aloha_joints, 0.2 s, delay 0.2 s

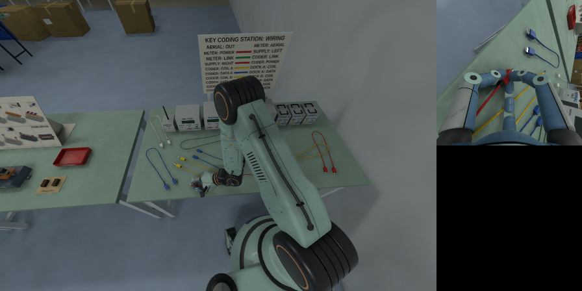R joints -16 55 135 131 59 -137, 312 268 22, 20 74 -64, 92 8 38, 10, tips 0 -15 145, 7 4 142, -14 8 146. Torso joints 307. Base. Head -11 56. Camera 39 196 767, 54 -11 -83, -19 -98 0
[-0.275, 0.968, 2.362, 2.289, 1.022, -2.389, 0.07, 0.000, -0.015, 0.145, 0.007, 0.004, 0.142, -0.014, 0.008, 0.146, 0.307, 0.000, 0.000, 0.000, -0.196, 0.983]

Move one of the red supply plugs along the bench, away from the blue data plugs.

[-0.275, 0.968, 2.362, 2.289, 1.021, -2.389, 0.09, 0.000, -0.018, 0.145, 0.008, 0.004, 0.141, -0.016, 0.010, 0.146, 0.307, 0.000, 0.000, 0.000, -0.196, 0.983]
